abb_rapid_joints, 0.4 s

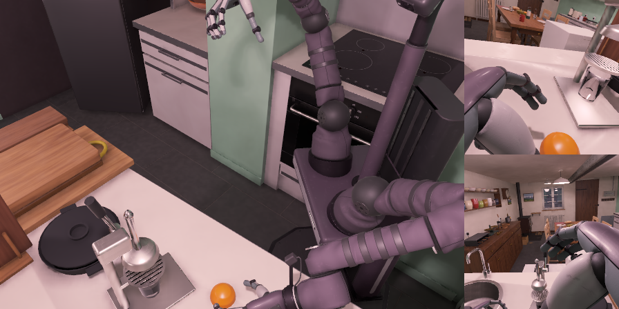R joints -107 -23 -50 84 -9 55 24, 427 -31 561, -13 76 -64, 80 46 38, 114, tips 15 -24 137, 21 109 141, 4 109 141, -13 110 136, -28 111 118. L joints -50 -30 -78 137 -24 -8 27, 481 418 72, 54 -57 -62, -76 -65 -7, 87, tips 15 9 139, 23 -93 141, 6 -93 141, -9 -32 70, -22 -32 62. Torso joints 493. Camera 525 845 953, -6 -74 -68, -100 8 1
T_ROB_R: MoveAbsJ [-106.7,-23.4,-49.6,84.5,-8.9,55.5,23.7], vmax, fine, tool0;
T_ROB_R: g_MoveTo 114.2;
T_ROB_R: Set_thumb [15.1,-24.4,137.4];
T_ROB_R: Set_index [21.1,109.2,140.6];
T_ROB_R: Set_middle [3.9,109.5,140.5];
T_ROB_R: Set_ring [-12.6,110.0,135.9];
T_ROB_R: Set_little [-28.1,111.1,118.2];
T_ROB_L: MoveAbsJ [-49.8,-29.5,-78.3,137.3,-23.6,-8.3,27.1], vmax, fine, tool0;
T_ROB_L: g_MoveTo 86.7;
T_ROB_L: Set_thumb [15.2,8.8,139.5];
T_ROB_L: Set_index [23.5,-92.7,140.8];
T_ROB_L: Set_middle [5.9,-93.0,141.0];
T_ROB_L: Set_ring [-9.0,-32.3,70.2];
T_ROB_L: Set_little [-22.3,-31.8,62.5];
Set_torso [492.9];

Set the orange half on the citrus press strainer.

T_ROB_R: MoveAbsJ [-106.9,-23.4,-49.7,84.4,-8.8,55.6,23.7], vmax, fine, tool0;
T_ROB_L: MoveAbsJ [-50.9,-27.3,-80.8,138.1,-27.7,-11.5,32.0], vmax, fine, tool0;
T_ROB_L: g_MoveTo 86.8;
T_ROB_L: Set_thumb [15.2,8.9,139.9];
T_ROB_L: Set_index [23.8,-93.0,140.8];
T_ROB_L: Set_middle [5.9,-93.1,141.0];
T_ROB_L: Set_ring [-8.9,-32.3,70.3];
T_ROB_L: Set_little [-22.3,-31.8,62.6];
